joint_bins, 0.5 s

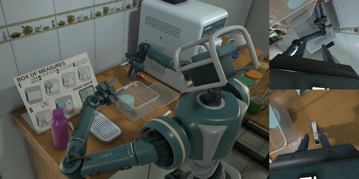R joints 76 18 -49 36 -105 89 -66, 658 -189 88, 9 42 -91, 97 -22 -1, 36. L joints 56 51 -58 108 133 -29 -103, 489 48 229, 26 -96 -8, 72 14 68, 51. Torso joints 330. Base. Camera -285 709 956, 57 -57 -59, -67 -74 6

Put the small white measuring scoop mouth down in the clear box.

128 128 129 126 129 127 125 84 70 84 160 133 105 173 51 118 128 128 128 128
